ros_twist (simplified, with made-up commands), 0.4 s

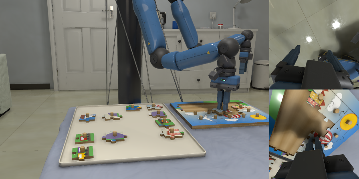R 515 -315 40, 0 0 -100, 100 -9 0, 11. L 473 428 72, 0 0 -100, 0 -100 0, 94. Base. Camera 698 -1242 322, -52 82 -24, 85 53 0

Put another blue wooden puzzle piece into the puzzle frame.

right_twist: {linear: {x: 0.000, y: 0.002, z: -0.019}, angular: {x: 0.00, y: 0.00, z: -0.01}}
right_gripper: {position: 0.000}
left_twist: {linear: {x: 0.000, y: 0.000, z: 0.000}, angular: {x: 0.00, y: 0.00, z: 0.00}}
left_gripper: {position: 0.094}
cmd_vel: {linear: {x: 0.000, y: 0.000}, angular: {z: 0.000}}
